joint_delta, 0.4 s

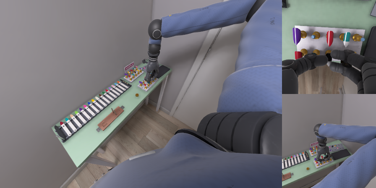R joints 120 57 -123 123 -75 9 -143, 623 -356 52, 0 0 -100, 45 -89 0, 4, tips 0 -14 159, 15 13 160, -15 13 160. Torso joints 600. Base. Camera 125 -39 571, 58 -27 -77, -42 -91 0

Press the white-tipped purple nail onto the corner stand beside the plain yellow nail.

R514502510502485516501499t500500499i500500500m500500500 B500500500
